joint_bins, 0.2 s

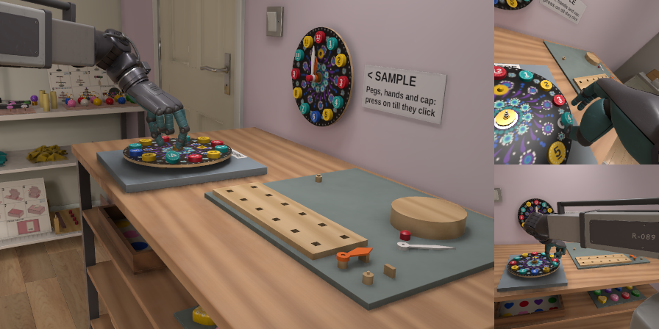R joints -35 83 108 -41 -84 103, 619 242 91, 12 -1 -99, 47 -88 7, 38, tips 15 21 122, 24 74 123, 6 74 123, -8 32 78, -18 32 70. Torso joints 705. Base. Camera 137 -738 350, 55 79 -27, 82 -57 2

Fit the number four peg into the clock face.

139 127 94 144 179 81 106 128 128 128 128 128 128 128 128 128 128 128 128 128 128 128 128 128 128 128
